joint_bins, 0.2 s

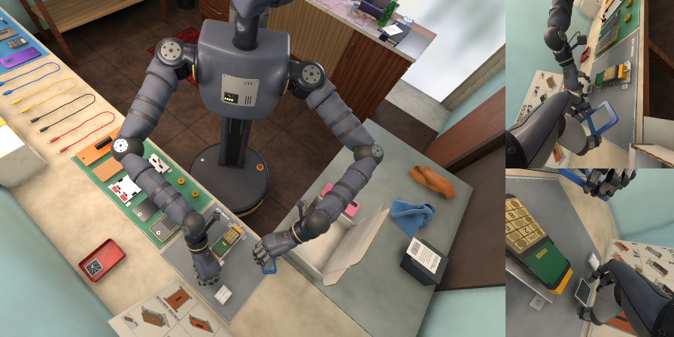R joints 68 20 -84 73 43 -46 5, 680 -40 22, 34 -25 -91, 59 80 0, 32, tips 15 14 124, 15 79 125, 6 44 74, -10 41 66, -22 39 60. L joints 65 50 -75 91 -83 40 118, 607 164 81, 41 -7 -91, -11 99 -13, 42, tips 15 -19 124, 21 -76 126, 4 -76 126, -13 -75 121, -27 -71 109. Torso joints 654. Base. Camera 777 10 958, -49 8 -87, -7 99 13

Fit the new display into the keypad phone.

127 127 128 126 127 129 128 86 128 128 128 128 128 128 128 128 128 128 128 128 128 128 128 128 128 128 128 128 128 128 72 128 128 128 128 128 128 128 128 128 128 128 128 128 128 128 128 128 128 128
